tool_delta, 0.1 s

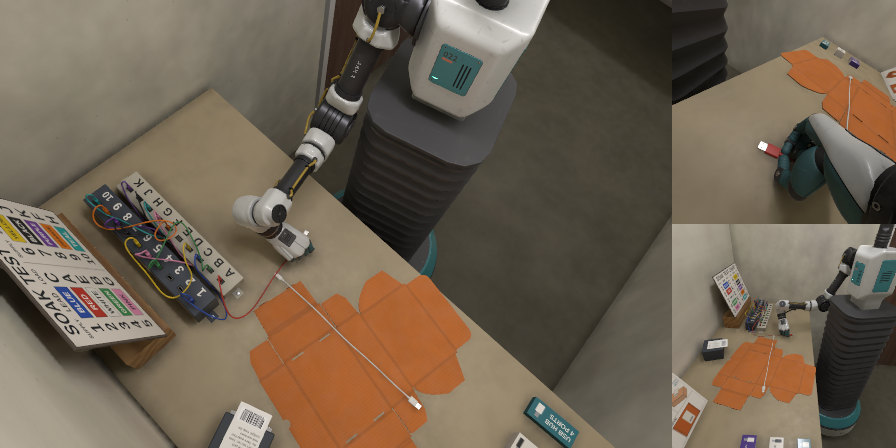R 30 1226 474, 13 97 19, 84 0 -55, 0, tips 18 38 106, 19 53 107, 6 43 74, -10 40 65, -21 39 59. Base. Camera 2041, 10 91 40, 99 -11 0

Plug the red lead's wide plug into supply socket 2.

R501499502500501500500t500503499i500497499m500500498r500500497l500500497
